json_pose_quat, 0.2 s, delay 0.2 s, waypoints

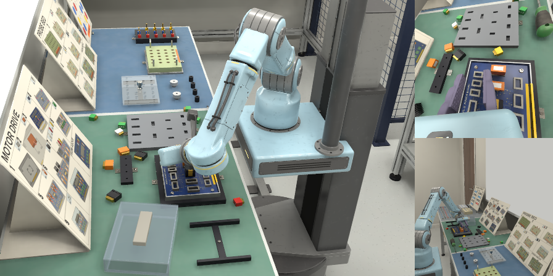R 418 310 69, 23 -83 -51, -97 -26 0, 35. Base. Camera 562 1447 852, -16 -83 -54, -99 16 4
{"arm": {"position": [0.418, 0.310, 0.069], "rotation": [0.301, 0.689, -0.528, 0.394], "gripper": 0.035}, "base": [0.000, 0.000, 0.000]}

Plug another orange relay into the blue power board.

{"arm": {"position": [0.501, 0.280, 0.058], "rotation": [0.149, 0.841, -0.297, 0.426], "gripper": 0.036}}
